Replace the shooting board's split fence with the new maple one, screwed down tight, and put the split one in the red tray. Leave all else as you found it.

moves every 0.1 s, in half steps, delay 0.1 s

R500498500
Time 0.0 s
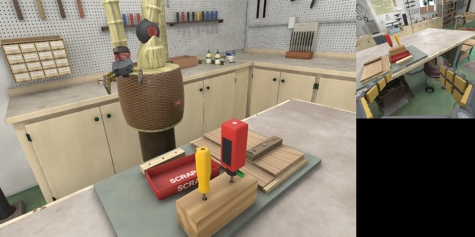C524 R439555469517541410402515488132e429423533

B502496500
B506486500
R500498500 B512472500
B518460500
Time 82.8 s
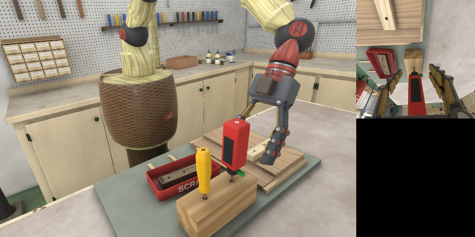C524 R540567362460586470559499419080e509441442

R493406566500500500540
R480406561503502500540
R482416555503502500540
R487436538502502501534
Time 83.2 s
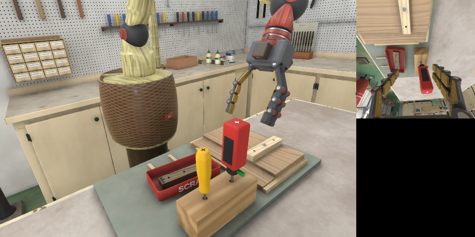C524 R538551373461587469559499419103e505429451

R492458527
R495474516
R497482510
hold
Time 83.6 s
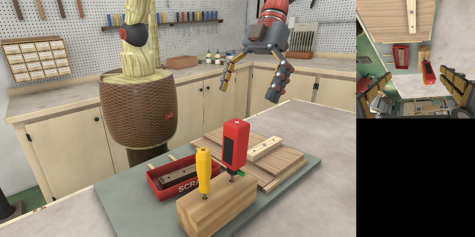C524 R537543378460586470559499419132e501423457

hold
R494496501
hold
hold
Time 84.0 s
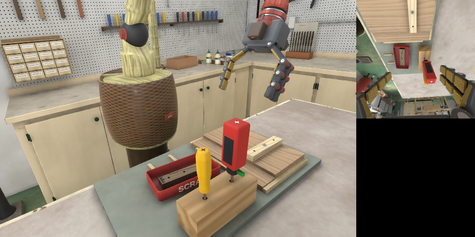C524 R537542378460586470559500419132e501422457

hold
hold
R496496499
hold
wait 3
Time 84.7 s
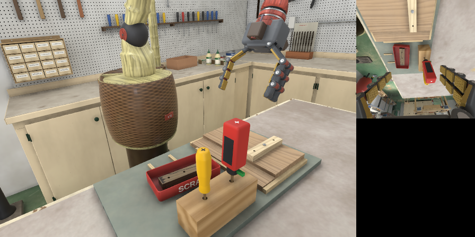C524 R537542378460586470559500419132e500422457

R499498502
hold
hold
hold
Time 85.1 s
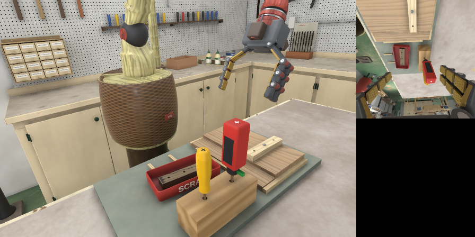C524 R537542378460586470559500419132e501422457

hold
hold
hold
hold
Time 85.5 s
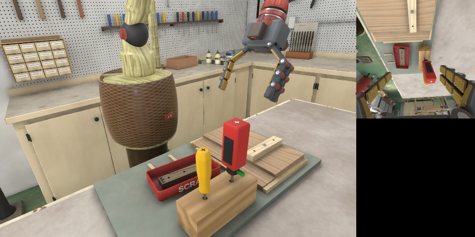C524 R537542378460586470559500419132e501422457

done
